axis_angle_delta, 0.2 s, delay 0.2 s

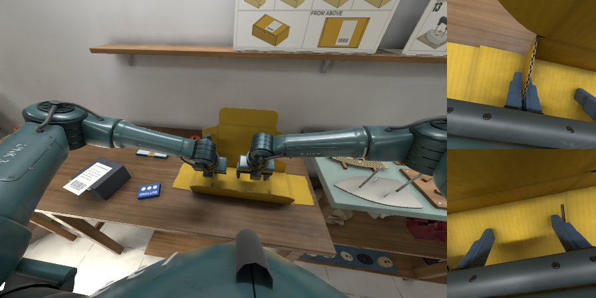R 478 -47 17, 29 1 -96, 3 -100 0, 90. L 482 101 18, 45 -1 -89, -2 -100 0, 3. Base. Head 8 42. Camera 109 12 476, 74 10 -67, 14 -99 0

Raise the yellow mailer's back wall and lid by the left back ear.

right position: 0.5 1.9 -0.6; rotation: 0.21 0.67 -0.71 1.3; gripper: 9.0
left position: 0.6 2.4 -0.7; rotation: -0.15 0.99 0.00 1.0; gripper: 0.0
base: 0.0 0.0 -0.1
